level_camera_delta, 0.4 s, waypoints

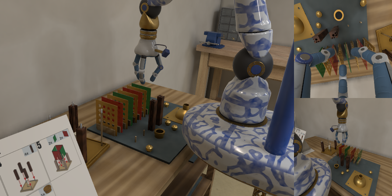R 13 313 932, -1 100 0, -97 -1 -25, 39, tips 0 -27 146, 24 13 147, -24 14 147. Base. Camera 542, 2 39 92, 100 -6 0

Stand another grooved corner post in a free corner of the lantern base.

R542556502500502499501t500500500i500500500m500500500 B500500500
